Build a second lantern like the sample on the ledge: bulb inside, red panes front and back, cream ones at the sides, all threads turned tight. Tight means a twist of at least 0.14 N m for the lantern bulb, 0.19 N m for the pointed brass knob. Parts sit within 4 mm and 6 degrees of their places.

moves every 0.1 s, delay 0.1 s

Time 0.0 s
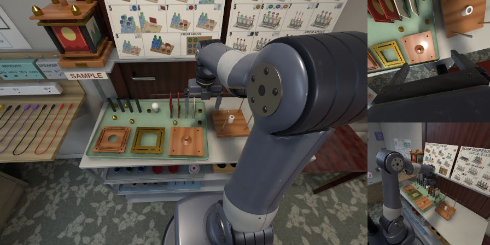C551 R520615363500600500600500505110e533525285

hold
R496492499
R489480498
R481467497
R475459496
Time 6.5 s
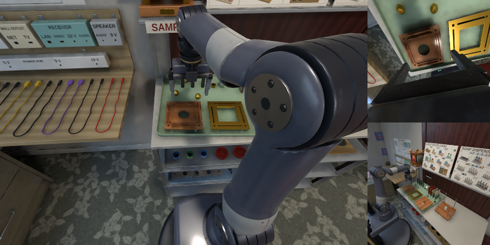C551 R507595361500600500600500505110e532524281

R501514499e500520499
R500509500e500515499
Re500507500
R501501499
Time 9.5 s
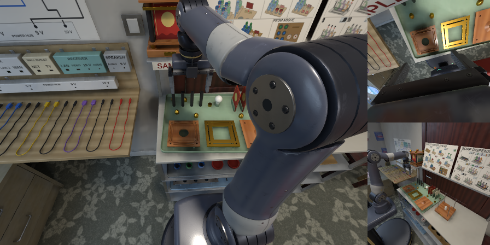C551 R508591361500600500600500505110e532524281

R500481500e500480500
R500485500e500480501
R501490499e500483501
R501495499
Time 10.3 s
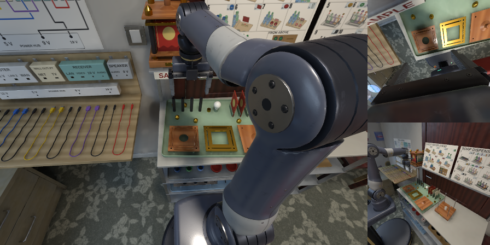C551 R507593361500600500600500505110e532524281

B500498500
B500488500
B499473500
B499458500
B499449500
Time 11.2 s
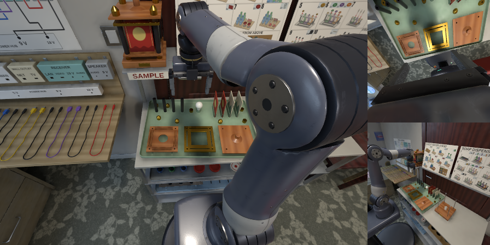C551 R507593361500600500600500505110e534524281

B499473500
B500489500
hold
hold
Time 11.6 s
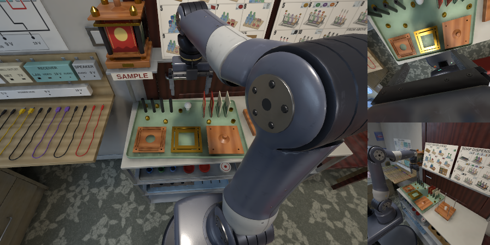C551 R507593361500600500600500505110e531524281

hold
hold
hold
hold
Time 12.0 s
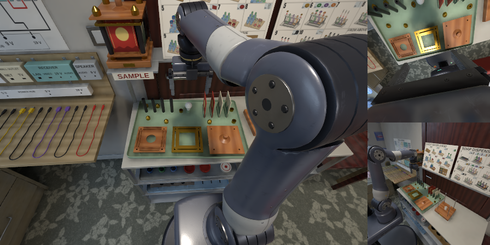C551 R507593361500600500600500505110e532524281

R500508497500505500460
R500518494500510500460
R499526493500513500460
R498531492500516500460
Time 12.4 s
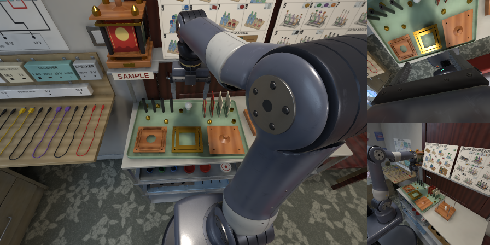C551 R507600359500600499600500492090e532524280

R498535493500518500460
R498534497501518500460
R498534503501518500461
R497534509500517501500
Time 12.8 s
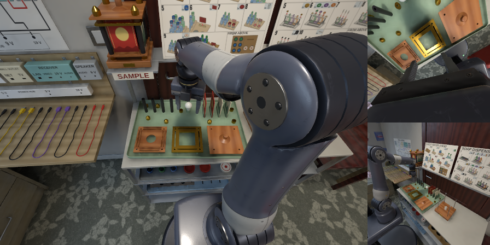C551 R506615358501600500594499466054e530524284

R497534517500518501500
R496534523500518500500
R496534529500518500500
R496535533501518500500
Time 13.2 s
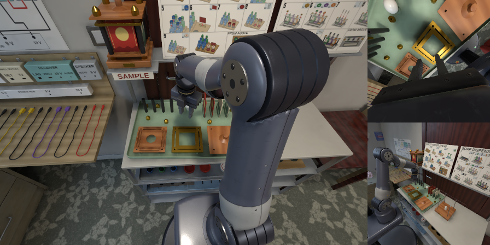C551 R504631367500600499581499442033e526529298

R496534535501518500500
R496534535501518500500
R496534534501517500500
R495534534501517501500
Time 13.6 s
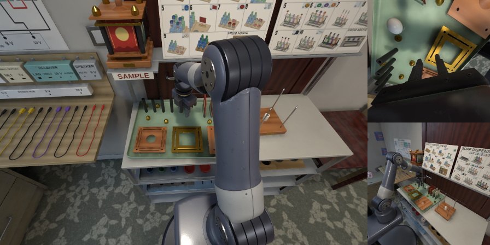C551 R502646382501600499563499422033e521540315

R495534534501518501500
R496532533501517500500
R497526527501514500500
R498519519500510500500
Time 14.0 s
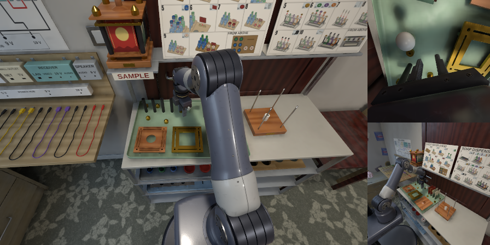C551 R500660396500600500542500409033e518553329

R499509510500505500500
R500502503501502500500
R501498499
hold
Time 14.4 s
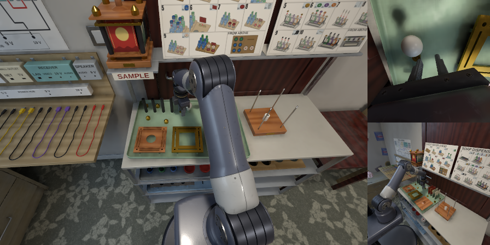C551 R500663399500600500537500407033e518556332

R501499501
R501501508
R501504515
R500505518
